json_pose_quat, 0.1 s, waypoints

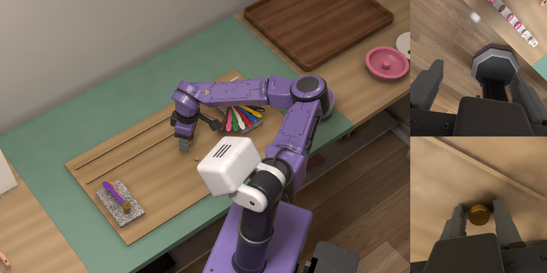R 383 -498 25, 0 0 -100, 12 -99 0, 40. L 520 266 326, 0 0 -100, 0 -100 0, 94. Base. Camera -48 624 1655, 19 -57 -80, -93 -37 4
{"right": {"position": [0.383, -0.498, 0.025], "rotation": [0.001, -0.998, -0.061, 0.000], "gripper": 0.040}, "left": {"position": [0.520, 0.266, 0.326], "rotation": [0.000, -1.000, 0.000, 0.000], "gripper": 0.094}, "base": [0.000, 0.000, 0.000]}

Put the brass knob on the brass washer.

{"right": {"position": [0.383, -0.499, 0.024], "rotation": [0.001, -0.998, -0.057, -0.001], "gripper": 0.000}, "left": {"position": [0.520, 0.267, 0.326]}, "base": [-0.001, 0.000, 0.000]}
